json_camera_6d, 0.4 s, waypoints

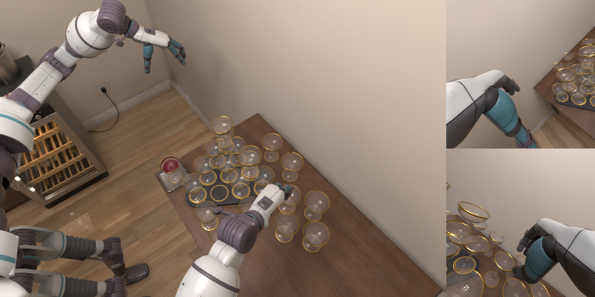R 180 176 983, 40 23 88, 59 -81 -6, 34, tips 21 30 153, 30 85 154, 6 85 154. L -228 -327 1143, 11 57 81, -95 30 -8, 119, tips 21 13 152, 30 -130 154, 6 -130 154. Camera 1123, -11 -57 -81
{"right": {"position": [0.180, 0.176, 0.983], "rotation": [-0.702, -0.540, 0.464, 0.585, -0.809, -0.055], "gripper": 0.034, "thumb": [0.021, 0.030, 0.153], "index": [0.030, 0.085, 0.154], "middle": [0.006, 0.085, 0.154]}, "left": {"position": [-0.228, -0.327, 1.143], "rotation": [0.288, 0.764, -0.577, -0.952, 0.296, -0.083], "gripper": 0.119, "thumb": [0.021, 0.013, 0.152], "index": [0.030, -0.130, 0.154], "middle": [0.006, -0.130, 0.154]}}

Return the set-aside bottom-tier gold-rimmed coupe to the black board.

{"right": {"position": [0.289, 0.294, 0.977], "rotation": [-0.584, -0.622, 0.521, 0.671, -0.731, -0.120], "gripper": 0.035, "thumb": [0.021, 0.031, 0.153], "index": [0.030, 0.084, 0.154], "middle": [0.006, 0.084, 0.154]}, "left": {"position": [-0.227, -0.327, 1.143], "rotation": [0.288, 0.765, -0.576, -0.952, 0.295, -0.084], "gripper": 0.119, "thumb": [0.021, 0.013, 0.152], "index": [0.030, -0.130, 0.154], "middle": [0.006, -0.130, 0.154]}}
